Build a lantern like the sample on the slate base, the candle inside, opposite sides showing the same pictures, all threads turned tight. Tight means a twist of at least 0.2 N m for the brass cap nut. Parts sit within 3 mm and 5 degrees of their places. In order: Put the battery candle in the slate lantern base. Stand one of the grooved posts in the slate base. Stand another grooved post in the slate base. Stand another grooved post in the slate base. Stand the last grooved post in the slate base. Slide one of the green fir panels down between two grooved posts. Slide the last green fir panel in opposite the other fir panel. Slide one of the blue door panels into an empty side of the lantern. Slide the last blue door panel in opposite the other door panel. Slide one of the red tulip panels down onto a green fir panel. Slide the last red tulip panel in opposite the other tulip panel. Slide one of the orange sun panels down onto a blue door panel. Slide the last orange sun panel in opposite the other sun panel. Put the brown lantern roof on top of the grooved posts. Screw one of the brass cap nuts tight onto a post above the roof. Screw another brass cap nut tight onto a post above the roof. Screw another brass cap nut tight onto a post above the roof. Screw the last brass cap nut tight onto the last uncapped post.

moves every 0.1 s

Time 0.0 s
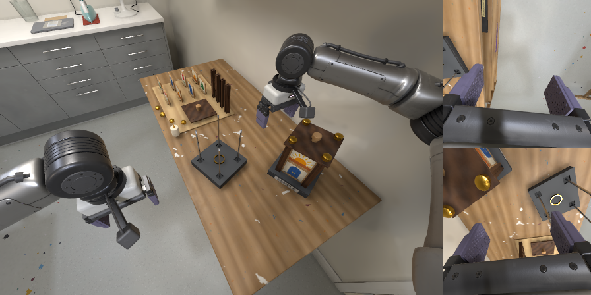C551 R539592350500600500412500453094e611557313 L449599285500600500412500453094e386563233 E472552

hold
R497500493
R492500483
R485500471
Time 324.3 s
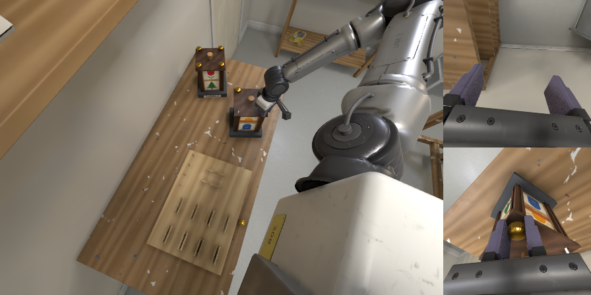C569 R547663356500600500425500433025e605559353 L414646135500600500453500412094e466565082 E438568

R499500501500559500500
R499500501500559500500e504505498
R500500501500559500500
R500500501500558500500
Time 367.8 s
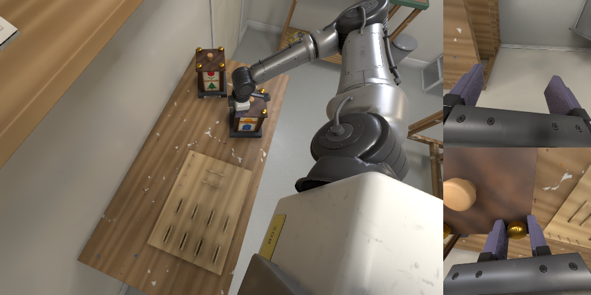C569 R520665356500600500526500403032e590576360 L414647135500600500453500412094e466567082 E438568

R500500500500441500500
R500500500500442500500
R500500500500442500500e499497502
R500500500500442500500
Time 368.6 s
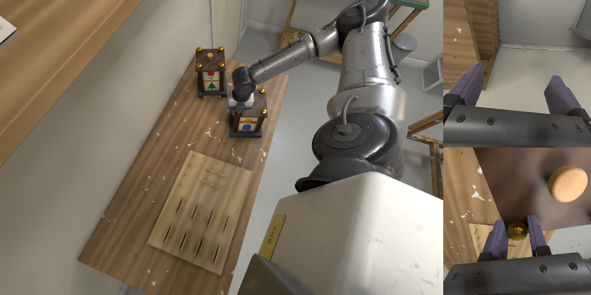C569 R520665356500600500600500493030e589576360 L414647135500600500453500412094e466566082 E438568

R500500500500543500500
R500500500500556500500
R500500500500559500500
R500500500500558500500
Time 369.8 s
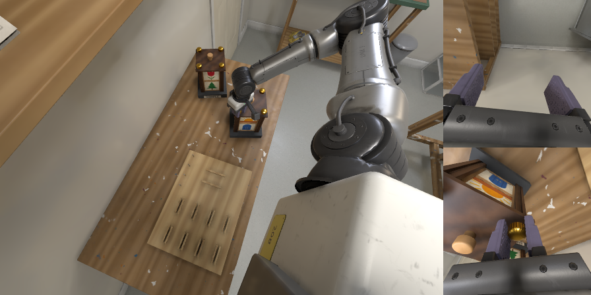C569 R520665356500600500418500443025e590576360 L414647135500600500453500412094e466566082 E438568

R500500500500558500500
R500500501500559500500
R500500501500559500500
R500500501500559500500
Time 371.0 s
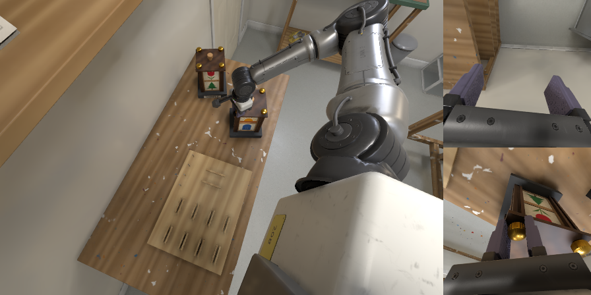C569 R520665356500600500452500588025e590577360 L414647135500600500453500412094e466566082 E438568

R500500500500499500507
R500500500500480500500
R500500500500459500500
R500500500500446500500
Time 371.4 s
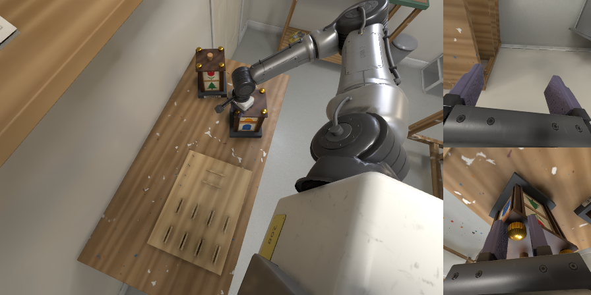C569 R520665356500600500424500565032e590577360 L414647135500600500453500412094e466566082 E438568

R500500500500444500500
R500500500500443500500
R500500500500443500500
R500500500500444500500
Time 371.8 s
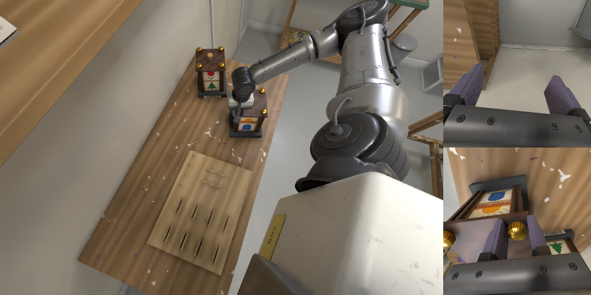C569 R520665356500600500401500489032e590577360 L414647135500600500453500412094e466566082 E438568

R500500500500444500500
R500500500500443500500
R500500500500444500500
R500500500500444500500
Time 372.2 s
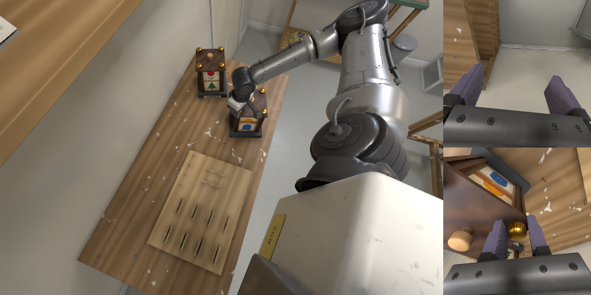C569 R520665356500600500431500427032e590577360 L414647135500600500453500412094e466566082 E438568

R500500500500444500500
R500500500500444500500
R500500500500443500500
R500499500500443500500
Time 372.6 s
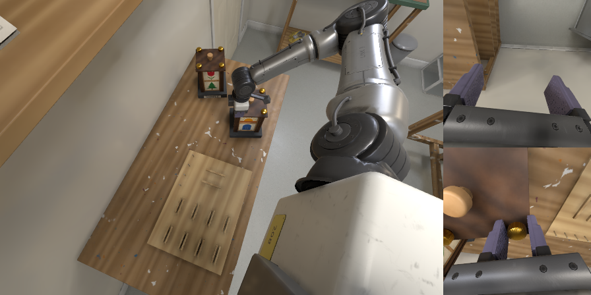C569 R520665356500600500515500401032e590577360 L414647135500600500453500412094e466566082 E438568

R500499500500444500500
R500500501500444500500
R500501500500444500500
R500500500500444500500
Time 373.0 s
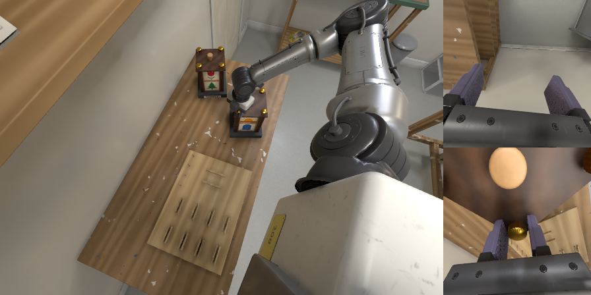C569 R520665356500600500582500442032e590577360 L414647135500600500453500412094e466566082 E438568

R500500500500447500468
R500500500500464500500
R500500500500487500500
R500500500500518500500
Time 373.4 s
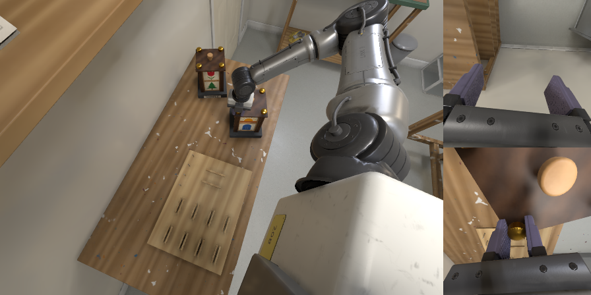C569 R520665356500600500597500478025e590577360 L414647135500600500453500412094e466566082 E438568

R500500500500543500500
R500500500500556500500
R500500500500559500500
R500500500500558500500
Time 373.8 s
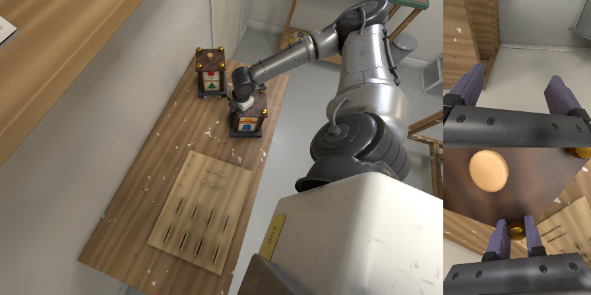C569 R520665356500600500562500421025e590577360 L414647135500600500453500412094e466566082 E438568

R500500500500558500500
R500500500500558500500
R500500500500558500500
R500500500500558500500
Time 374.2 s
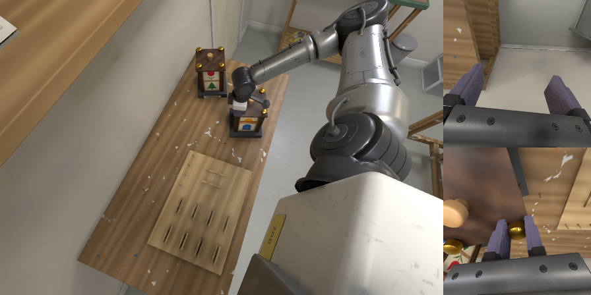C569 R520665356500600500474500403025e590577360 L414647135500600500453500412094e466566082 E438568

R500500500500558500500
R500500500500559500500
R500500500500558500500
R500500500500558500500
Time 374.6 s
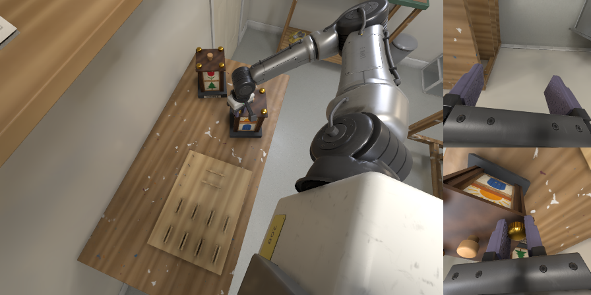C569 R520665356500600500412500453025e590577360 L414647135500600500453500412094e466566082 E438568

R500500500500555500500
R500500500500537500500
hold
R500500500500503500500
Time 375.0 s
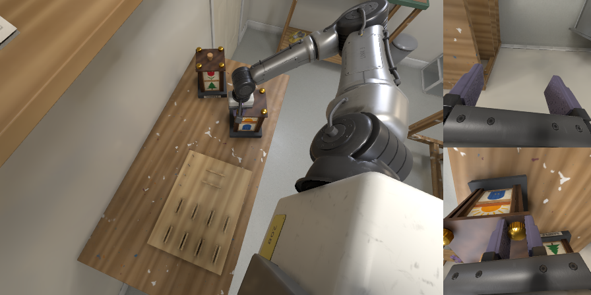C569 R520665356500600500400500494025e590577360 L414647135500600500453500412094e466566082 E438568

hold
R500500500500504500500
R500500500500523500500
R500500500500544500500
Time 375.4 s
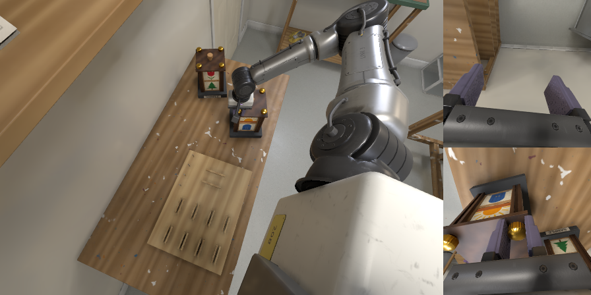C569 R520665356500600500400500506025e590577360 L414647135500600500453500412094e466566082 E438568

R500500500500555500500
R500500500500554500500
R500500500500536500500
hold
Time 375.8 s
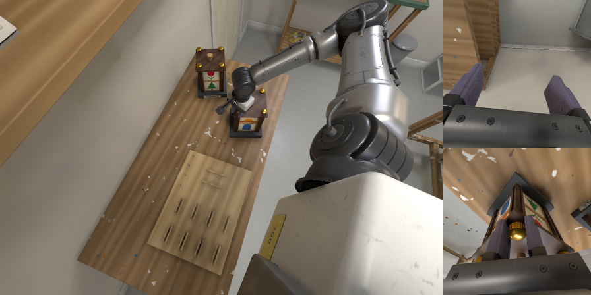C569 R520665356500600500427500568025e590577360 L414647135500600500453500412094e466566082 E438568

R500500500500504500500
hold
hold
R500500500500501500510
R500500500500501500509
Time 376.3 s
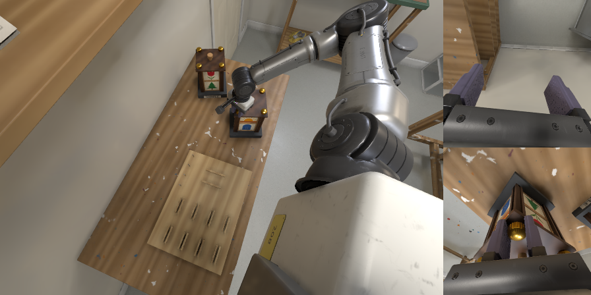C569 R520665356500600500427500569025e590577360 L414647135500600500453500412094e466566082 E438568

hold
hold
hold
hold
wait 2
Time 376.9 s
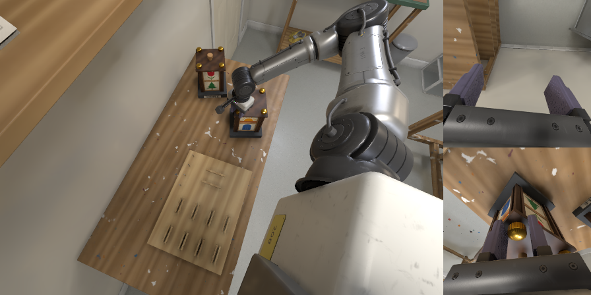C569 R520665356500600500428500569034e590577360 L414647135500600500453500412094e466566082 E438568

R500487500
R500473499500500500526
R499463496
R497462489
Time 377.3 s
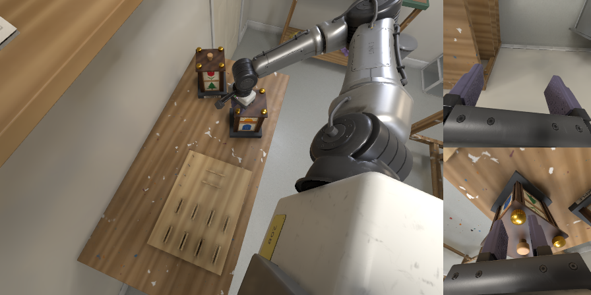C569 R519654355500600500428500569038e592572359 L414647135500600500453500412094e466566082 E438568

R494465475
R491470462
R488479453
R487486450
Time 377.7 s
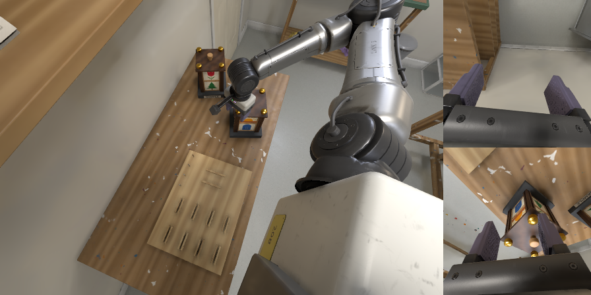C569 R515643339500600500428500569060e592571360 L414647135500600500453500412094e466566082 E438568

R489493456
R492497466
R495499482
R498500494
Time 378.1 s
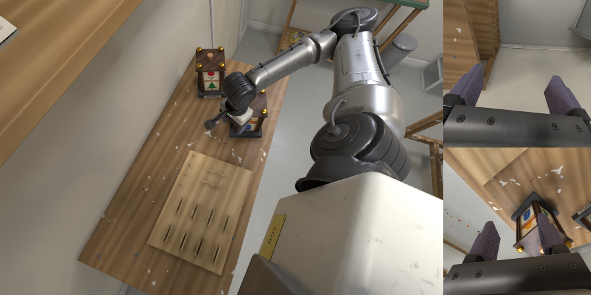C569 R512641327500600500428500569060e586581361 L414647135500600500453500412094e466566082 E438568

R500500500
hold
hold
hold
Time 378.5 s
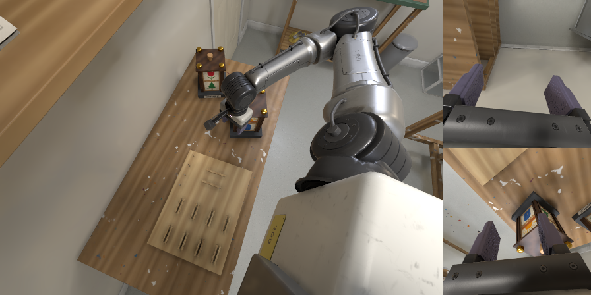C569 R512641327500600500428500569060e586581361 L414647135500600500453500412094e466566082 E438568

hold
hold
hold
hold
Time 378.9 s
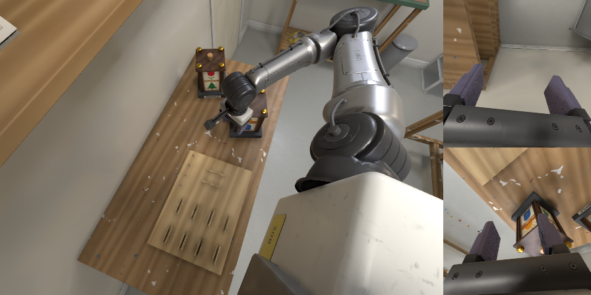C569 R512641327500600500428500569060e586581361 L414647135500600500453500412094e466566082 E438568

done
